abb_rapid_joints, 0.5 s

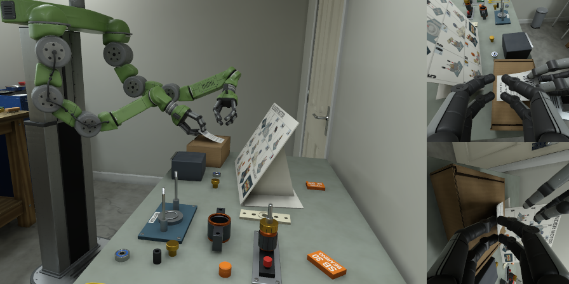R joints -50 -11 50 77 -14 -84 65, 546 126 127, 84 10 -53, 53 6 85, 0, tips 18 -7 146, 18 6 146, -18 6 146, -18 -6 146. L joints 15 29 40 45 107 -145 68, 634 161 175, 10 -70 -70, -99 -10 -4, 10, tips 18 13 147, 18 -13 147, -18 -13 147, -18 13 147. Torso joints 710. Base. Camera 1022 -1122 432, -31 92 -26, 94 33 3
T_ROB_R: MoveAbsJ [-49.8,-11.5,50.0,77.2,-13.7,-84.0,65.4], vmax, fine, tool0;
T_ROB_R: g_MoveTo 0.0;
T_ROB_R: Set_thumb [18.4,-7.0,146.1];
T_ROB_R: Set_index [18.4,5.5,146.3];
T_ROB_R: Set_middle [-18.4,5.9,146.5];
T_ROB_R: Set_ring [-18.4,-6.2,146.3];
T_ROB_L: MoveAbsJ [14.7,29.1,39.6,45.5,106.8,-144.9,67.6], vmax, fine, tool0;
T_ROB_L: g_MoveTo 10.0;
T_ROB_L: Set_thumb [18.1,13.2,146.7];
T_ROB_L: Set_index [18.4,-12.7,146.6];
T_ROB_L: Set_middle [-18.4,-13.0,146.7];
T_ROB_L: Set_ring [-18.4,13.0,146.7];
Set_torso [710.1];
Set_base [0.0,0.0,0.0];

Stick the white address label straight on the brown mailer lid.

T_ROB_R: MoveAbsJ [-49.1,-10.6,50.9,75.6,-9.4,-87.5,65.2], vmax, fine, tool0;
T_ROB_R: g_MoveTo 0.1;
T_ROB_R: Set_thumb [18.4,-4.0,144.3];
T_ROB_R: Set_index [18.4,-0.3,143.7];
T_ROB_R: Set_middle [-18.4,-1.6,142.9];
T_ROB_R: Set_ring [-18.4,-0.4,144.2];
T_ROB_L: MoveAbsJ [12.1,23.0,37.1,51.8,100.2,-137.6,62.2], vmax, fine, tool0;
T_ROB_L: g_MoveTo 10.2;
T_ROB_L: Set_thumb [18.1,12.8,146.1];
T_ROB_L: Set_index [18.4,-13.1,146.7];
T_ROB_L: Set_middle [-18.4,-13.3,146.8];
T_ROB_L: Set_ring [-18.4,13.3,146.8];
Set_base [0.1,-0.1,0.0];
